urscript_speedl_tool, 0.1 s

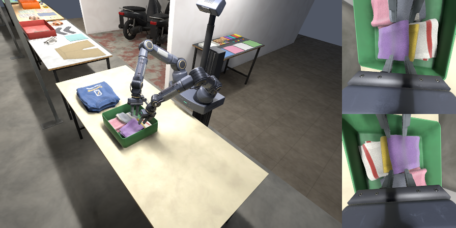R -206 929 1076, -6 88 -47, -73 -36 -58, 30. L -139 928 989, -43 90 0, 74 36 57, 30. Base. Camera 1045, 5 64 76, 100 -8 0

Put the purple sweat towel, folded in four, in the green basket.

speedl(in_tool([0.018, -0.009, -0.101, 0.46, -0.12, 0.12]), a=5) # right
rq_move(185) # right
speedl(in_tool([0.004, 0.018, -0.097, -0.40, 0.09, -0.14]), a=5) # left
rq_move(184) # left
set_base([0.000, 0.000, 0.00])
